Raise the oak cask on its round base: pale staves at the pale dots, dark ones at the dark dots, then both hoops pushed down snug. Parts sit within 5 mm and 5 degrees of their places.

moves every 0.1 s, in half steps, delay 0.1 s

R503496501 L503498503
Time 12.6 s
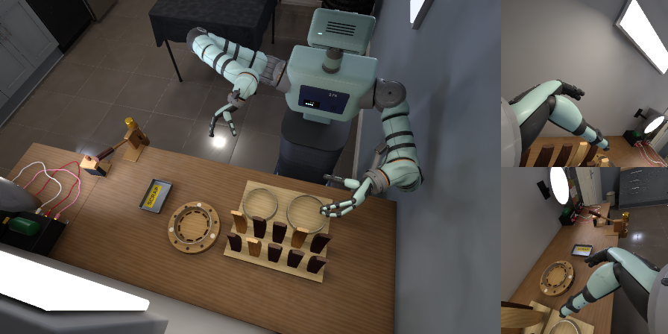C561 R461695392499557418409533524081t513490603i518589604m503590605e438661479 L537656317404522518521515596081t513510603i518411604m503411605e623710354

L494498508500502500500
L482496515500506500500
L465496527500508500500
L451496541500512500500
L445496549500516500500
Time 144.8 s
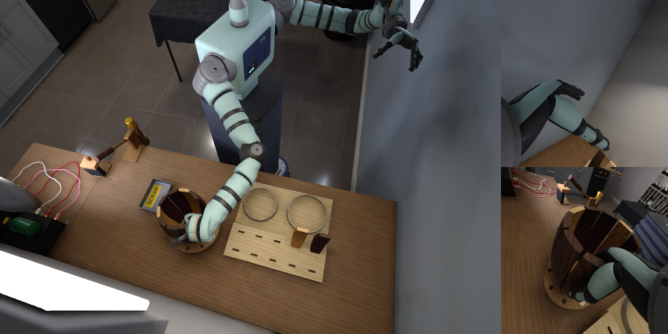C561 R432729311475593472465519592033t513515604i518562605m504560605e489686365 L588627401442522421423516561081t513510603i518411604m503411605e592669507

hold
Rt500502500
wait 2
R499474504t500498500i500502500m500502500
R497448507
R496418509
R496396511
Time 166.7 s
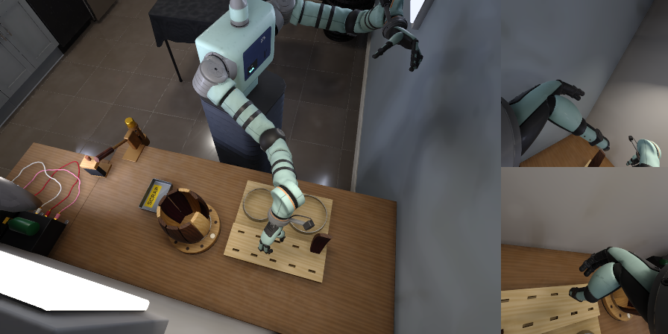C561 R512707296521598496427513432034t512516604i518563605m504563606e507689382 L588627401442522421423516561081t513510603i518411604m503411605e592669507

R603480523511442512500
R602478525511442512500
R595490525508450510500
R587506522504462507500
R566520521501478504500
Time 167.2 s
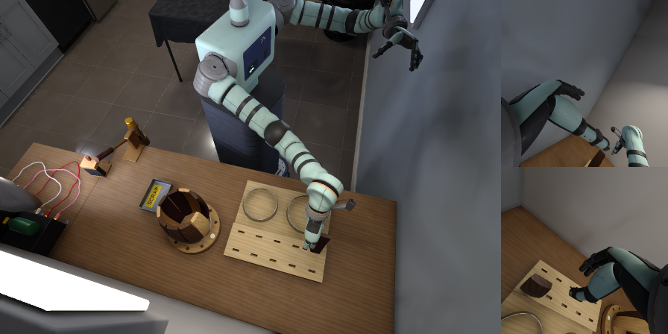C561 R540704302506599513467515407034t512516604i518563605m504563606e510679382 L588627401442522421423516561081t513510603i518411604m503411605e592669507

R543528517500490500500
R523522511502496500500
hold
R498498502500500498500
hold
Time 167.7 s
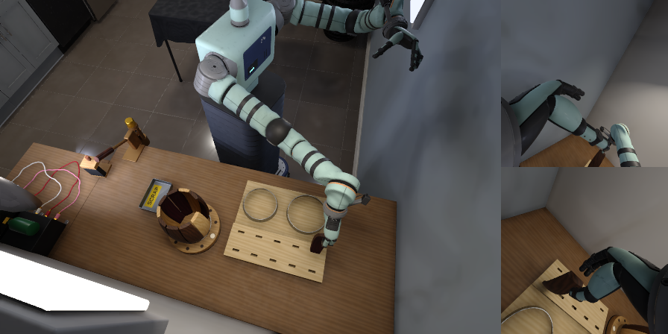C561 R548709305503599515474515405034t512516604i518563605m504563606e511678382 L588627401442522421423516561081t513510603i518411604m503411605e592669507

R497498503
R497508505
R497524505t500501500m500498500
R497542503502500498500t500502500i500499500m500499500
R496560501503500497500t501507499i500497500m500498499
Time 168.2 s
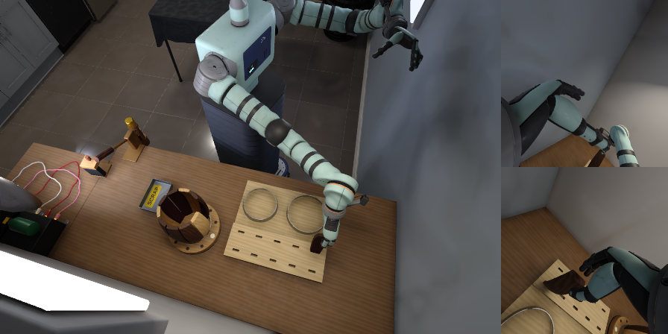C561 R548714305504599515475515405033t513516604i518563605m504562605e510682382 L588627401442522421423516561081t513510603i518411604m503411605e592669507

R496562501504500499500t500503500m500496500
R496558501504500499500t500499500i499500500m500499500
R498544500503500497500t500503500i500498500m500498500
R496528501t500502500i500497500m500497500
R497512503502500500500t500504500i500496500m500495500
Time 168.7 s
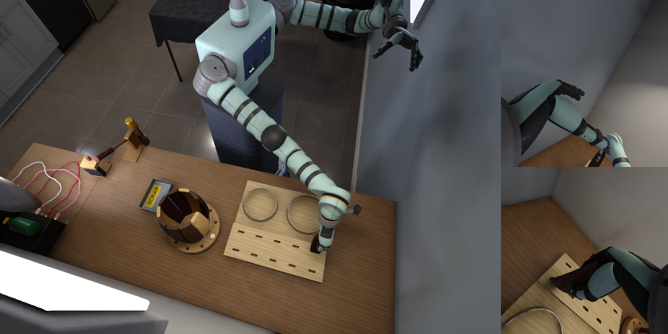C561 R548729305506598519475519405027t513520604i518560605m504559605e507685380 L588627401442522421423516561081t513510603i518411604m503411605e592669507

Rt500503500i500496500m500495500
R497496505t500503500i500496500m500495500
Rt500503500i500496500m500495500
Rt500503500i500496500m500495500
Rt500503500i500496500m500495500
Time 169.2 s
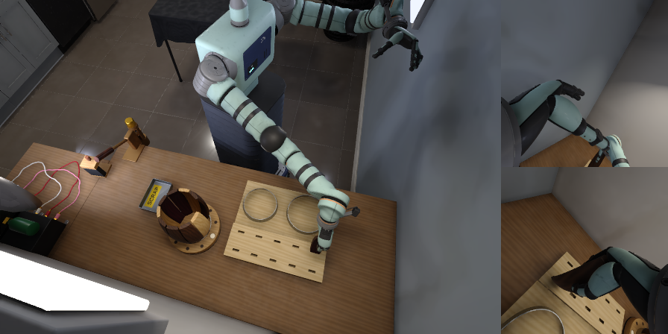C561 R548731305506598519475520405016t513524604i518554605m504552605e506685379 L588627401442522421423516561081t513510603i518411604m503411605e592669507

Rt500498500i500496500m500495500
Ri500496500m500495500
Ri500495500m500499500
Ri500495500
Ri500495500
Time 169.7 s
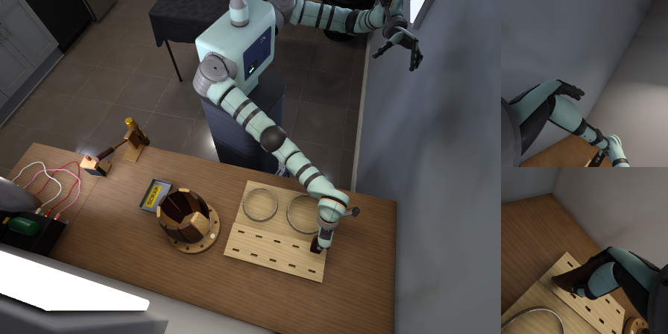C561 R548731305506598519475520405013t513522604i518548605m504547606e506685379 L588627401442522421423516561081t513510603i518411604m503411605e592669507

Ri500495500m500501500
Rt500505499i500498499m500498499
Rt500511497i499496497m500496498
Rt501516496i499493496m500494498
hold
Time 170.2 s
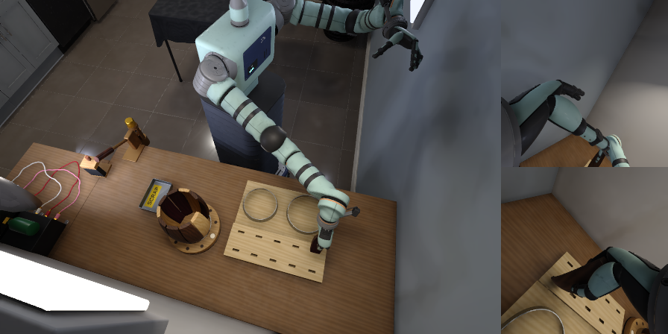C561 R548731305506598519475520405009t513524604i518546605m504546605e506685379 L588627401442522421423516561081t513510603i518411604m503411605e592669507

R497488503
R497480503t501512497i500491497
R499468504
R499454504
R497452505
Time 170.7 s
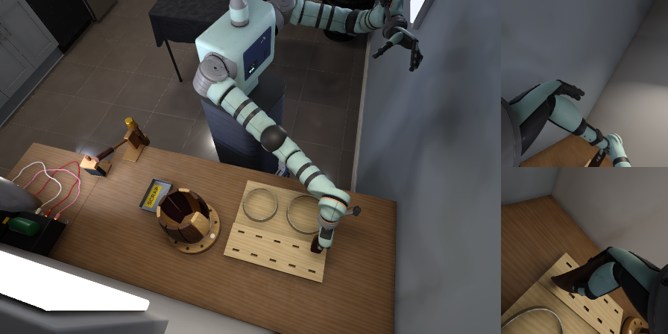C561 R548726305506598519475520405009t513524604i518545605m504546605e507683380 L588627401442522421423516561081t513510603i518411604m503411605e592669507

R497458505
R497474505
R497488503
hold
hold
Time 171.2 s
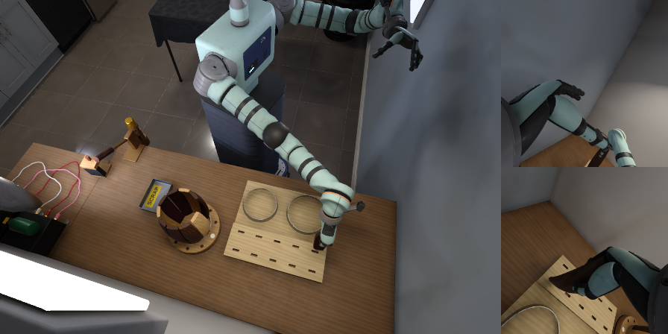C561 R548720305506598519475520405009t513524604i519545605m504546605e508681380 L588627401442522421423516561081t513510603i518411604m503411605e592669507

R491482506
R477470509500502500500
R449476509498508500500
R421486511498516500500e498546519
R401490507500528502500
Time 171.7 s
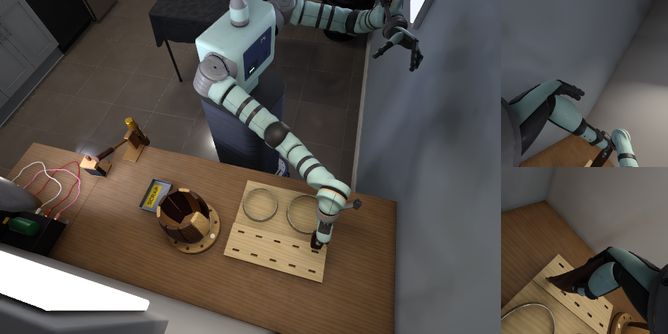C561 R540716306507598518471519406009t513524604i519545605m504546605e509688385 L588627401442522421423516561081t513510603i518411604m503411605e592669507

R393488505500538502500
R400486511500538502500
R410484521499536504500
R412488537499538504500
R410492548500542502500
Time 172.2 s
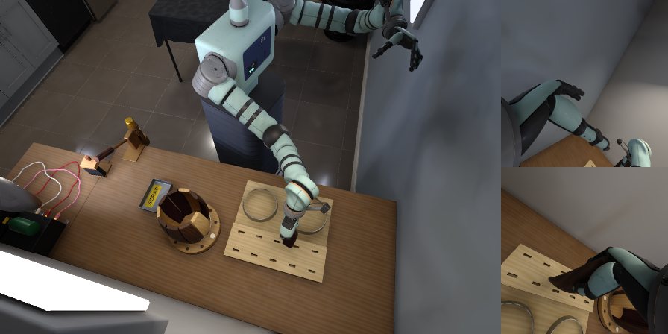C561 R514713309511598514441518421009t513524604i519545605m504546605e509695390 L588627401442522421423516561081t513510603i518411604m503411605e592669507

R404498549501542504500
R399502542501542504500t502513496m500495497e492524512
R395504537501544504500e486522503
R393506533501544504500e485518497
R392506531501544504500e483516489
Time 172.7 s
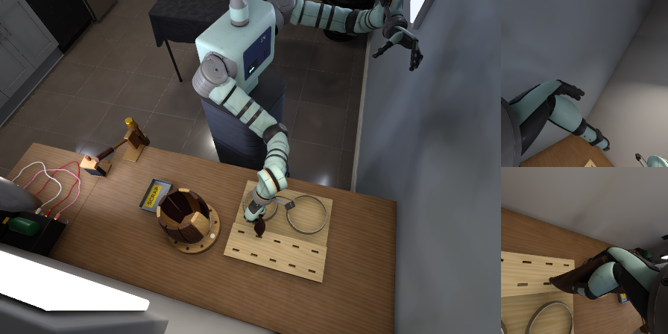C561 R487713321515598509415517451008t513525604i519545605m503546605e507701394 L588627401442522421423516561081t513510603i518411604m503411605e592669507

R392506529503542503500e480514484
R392504529501540504500e475514479
R392504529500534502500e469516478
R402504527500520502500e467520478
R415502524500510502500e466522483
